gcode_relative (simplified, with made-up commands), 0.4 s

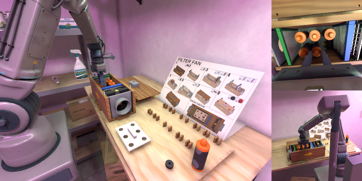R 398 256 143, 0 0 -100, -4 -100 0, 32. Base. Camera 210 -458 416, 46 78 -42, 85 -53 -4

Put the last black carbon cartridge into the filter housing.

G91 G1 X2.5 Y-10.5 Z51.8
